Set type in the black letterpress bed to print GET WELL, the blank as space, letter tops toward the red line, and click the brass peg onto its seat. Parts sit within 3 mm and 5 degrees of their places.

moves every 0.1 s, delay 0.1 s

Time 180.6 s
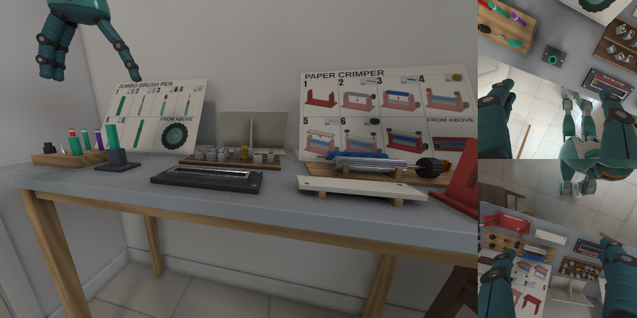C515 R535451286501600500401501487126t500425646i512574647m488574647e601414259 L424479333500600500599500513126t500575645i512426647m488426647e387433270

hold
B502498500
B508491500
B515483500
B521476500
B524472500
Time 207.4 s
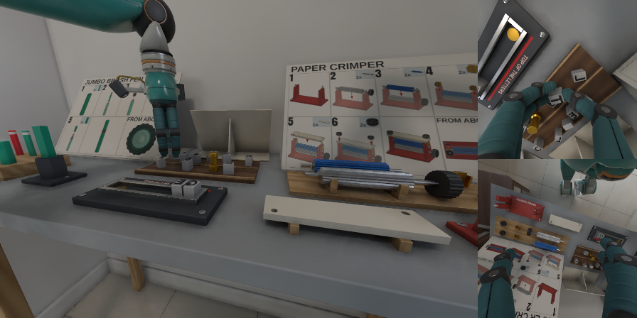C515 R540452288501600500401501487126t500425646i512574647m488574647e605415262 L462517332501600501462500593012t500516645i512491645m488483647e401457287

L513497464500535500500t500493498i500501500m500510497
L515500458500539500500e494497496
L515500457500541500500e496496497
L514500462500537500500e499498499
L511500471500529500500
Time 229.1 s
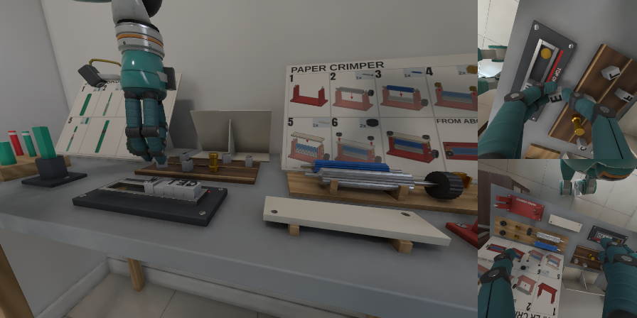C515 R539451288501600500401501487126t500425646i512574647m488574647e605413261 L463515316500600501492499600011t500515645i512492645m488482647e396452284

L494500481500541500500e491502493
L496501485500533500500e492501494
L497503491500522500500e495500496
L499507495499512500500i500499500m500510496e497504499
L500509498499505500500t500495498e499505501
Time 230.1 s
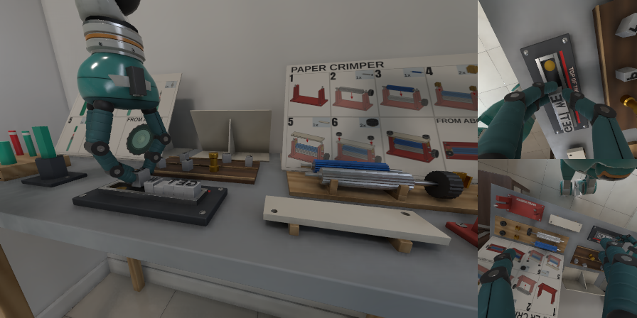C515 R539451288501600500401501487126t500425646i512574647m488574647e605413262 L460519308500600500553500585011t500515645i512493645m488483647e391454281

hold
L500501501499502500500
L501503501497503500500t500495498i500499500m500509497
L502505500i500498501
L502505500t500496499
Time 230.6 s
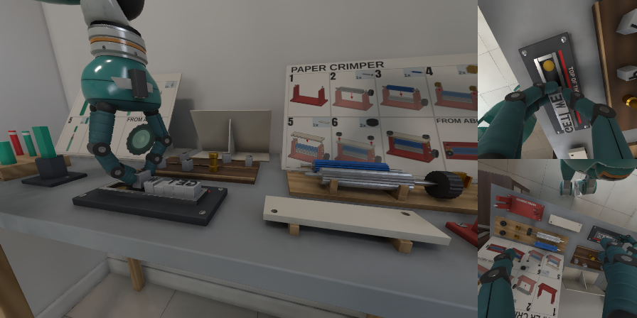C515 R539451288501600500401501487126t500425646i512574647m488574647e605413262 L461519308500600498556502583011t500515645i512493645m488483647e392455282

L502505500i500499500
L502504500
L502503500
L503501499i500499500m500508497
hold
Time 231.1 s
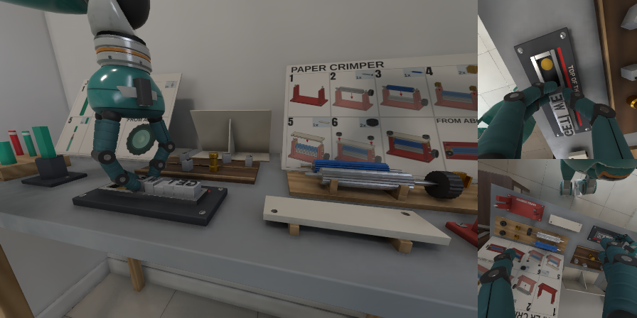C515 R539451288501600500401501487126t500425646i512574647m488574647e605413262 L462522308500600498555502583012t500516646i512491645m488483647e393456283

Lt500496498
Lm500509497
Lt500495498
Li500501500m500508498
Lt500498500m500503499
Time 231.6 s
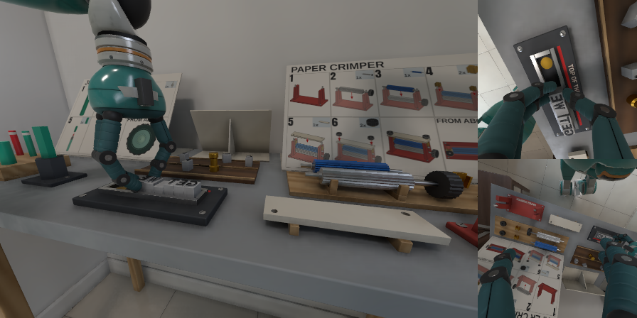C515 R539451288501600500401501487126t500425646i512574647m488574647e605413262 L462522308500600498556502583012t500516646i512491645m488483647e393456283

L500498500t500501500i500499500m500499500
L500495500t500502500i500497500m500498500
L501491501t500504500i500495500m500497500
L502485503500496501500t500505500i500495501m500496500
L504481507500490501500t500509499i500487501m500492499
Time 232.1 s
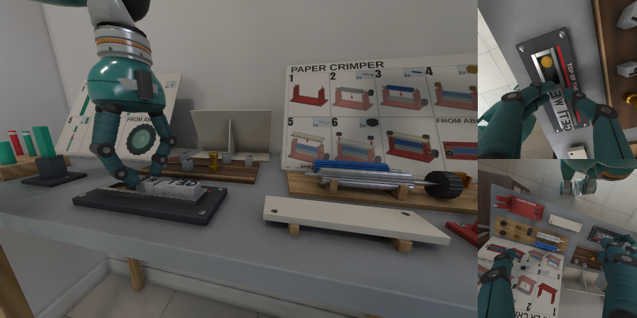C515 R539451288501600500401501487126t500425646i512574647m488574647e605413262 L462519308500600498555502584018t500519646i512488645m488480647e393455283

L509484514500480500500i500488501m500494499
L514490521500470500500t500505500i500490501e516492509
L518495527500461500500
L521499531501454500500
L522501533501452500500
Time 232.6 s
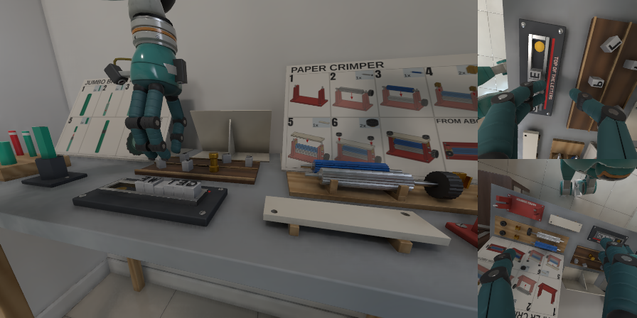C515 R539451288501600500401501487126t500425646i512574647m488574647e605413262 L471513320501600498494502600036t500528646i512475646m488474646e403452289

L523500534501451501500i500499500e531498515
L523500534501450501500e532497513
L523500534501450501500e534497512
L523500533501451500500e536498511
L522500532501452500500e537499509
